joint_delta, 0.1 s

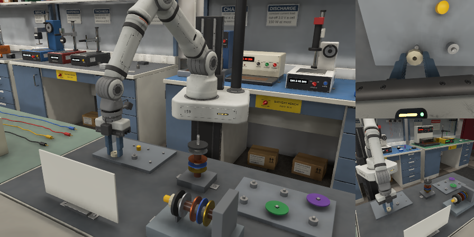R joints 23 44 102 0 34 -13, 558 -213 29, 0 0 -100, 18 98 0, 31. Torso joints 504. Base. Camera 1400 225 466, -92 -23 -32, -25 97 0

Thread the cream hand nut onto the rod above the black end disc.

R497479502499519488469 B500500500
